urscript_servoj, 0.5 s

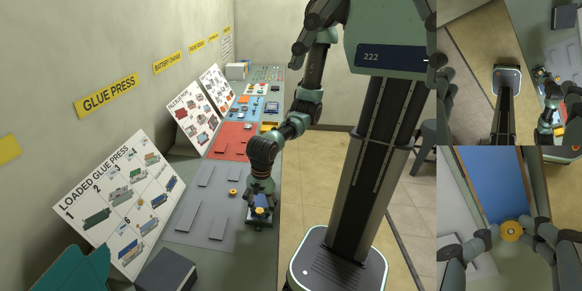R joints 2 0 93 0 -95 -101, 433 -241 61, 0 0 -100, -19 98 0, 20, tips 0 -19 146, 12 19 146, -12 18 146. L joints 105 -23 11 6 -115 115, 623 -15 591, 0 0 -100, 0 -100 0, 126, tips 0 75 145, 12 -74 147, -12 -74 147. Torso joints 870. Base. Camera 953 44 663, -65 -56 -51, -63 78 -5
servoj([0.0390, 0.0066, 1.6240, 0.0034, -1.6583, -1.7666]) # right
rq_move(214) # right
set_thumb([0.000, -0.019, 0.146]) # right
set_index([0.012, 0.019, 0.146]) # right
set_middle([-0.012, 0.018, 0.146]) # right
servoj([1.8343, -0.4071, 0.1898, 0.1112, -1.9996, 2.0115]) # left
rq_move(0) # left
set_thumb([0.000, 0.075, 0.145]) # left
set_index([0.012, -0.074, 0.147]) # left
set_middle([-0.012, -0.074, 0.147]) # left
set_torso([0.870])
set_base([0.000, 0.000, 0.0000])

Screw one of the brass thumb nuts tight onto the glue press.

servoj([0.0381, 0.0071, 1.6269, 0.0069, -1.6644, -0.6348]) # right
rq_move(243) # right
set_thumb([0.000, -0.003, 0.140]) # right
set_index([0.012, 0.007, 0.142]) # right
set_middle([-0.012, 0.008, 0.143]) # right
servoj([1.8327, -0.4072, 0.1921, 0.1106, -2.0010, 2.0116]) # left
